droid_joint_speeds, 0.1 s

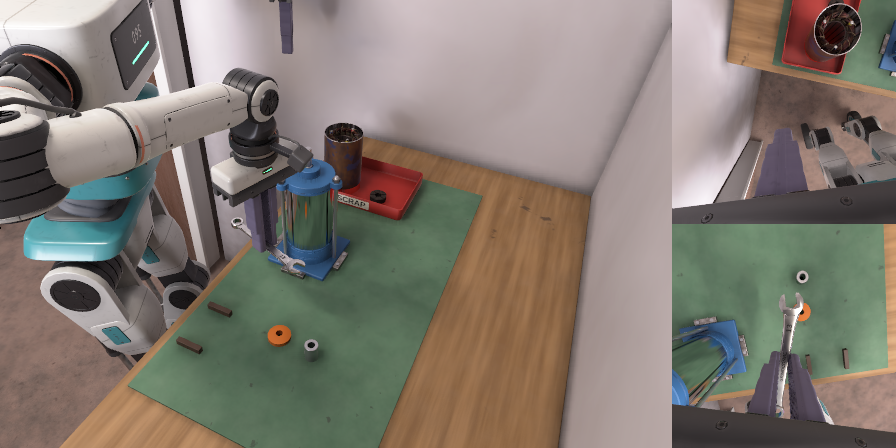R joints 122 61 -121 122 -78 80 101, 378 -269 186, 0 1 -100, -71 -70 -1, 12. L joints 128 59 -107 112 -67 97 45, 392 274 302, 0 0 -100, -12 -99 0, 0. Torso joints 386. Base. Camera 471 -867 737, 3 76 -65, 100 -2 2

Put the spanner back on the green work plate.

[-0.21, 0.53, -0.21, 0.00, -0.48, -0.04, -0.71, 1.00, 0.00, 0.00, 0.00, 0.00, 0.00, 0.00, 0.00, 1.00, 0.000, 0.000, 0.000, 0.00]
